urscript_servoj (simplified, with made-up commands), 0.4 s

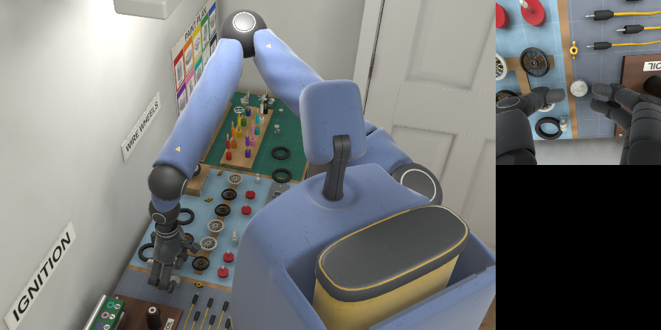R joints 115 -13 -104 123 -61 10 95, 365 248 19, 0 0 -100, -65 76 0, 40, tips 0 -32 159, 15 30 161, -15 31 160. Torso joints 559. Base. Camera -552 519 1249, 66 -36 -66, -47 -88 1
servoj([2.0135, -0.2227, -1.8110, 2.1534, -1.0580, 0.1801, 1.6662])
rq_move(187)
set_thumb([0.000, -0.032, 0.159])
set_index([0.015, 0.030, 0.161])
set_middle([-0.015, 0.031, 0.160])
set_torso([0.559])
set_base([0.000, 0.000, 0.0000])

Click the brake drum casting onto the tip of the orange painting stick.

servoj([2.0260, -0.2253, -1.8201, 2.1534, -1.0392, 0.1847, 1.5402])
rq_move(188)
set_middle([-0.015, 0.030, 0.160])
set_torso([0.558])
set_base([0.000, 0.000, -0.0002])
